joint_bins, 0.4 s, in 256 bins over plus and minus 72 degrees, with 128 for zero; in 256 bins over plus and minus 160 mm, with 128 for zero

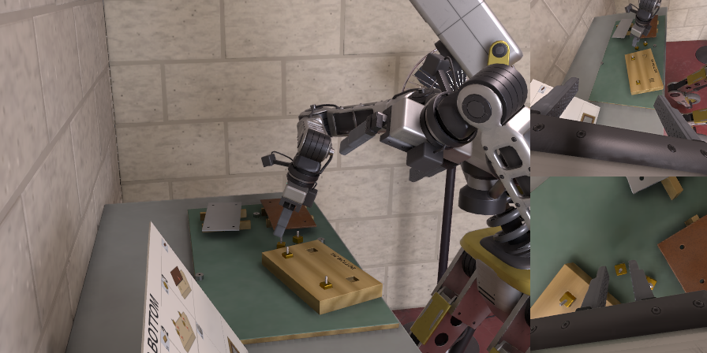R joints 71 50 -78 126 -123 97 96, 409 -194 64, 33 -14 -93, -40 -92 0, 30. L joints 49 60 2 111 -61 97 -50, 371 248 345, 26 -79 -56, -91 0 -41, 110. Torso joints 349. Base. Camera 718 1004 585, -21 -93 -31, -97 23 -2

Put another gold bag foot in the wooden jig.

123 128 125 126 122 124 128 70 128 128 128 128 128 128 128 255 128 128 128 128
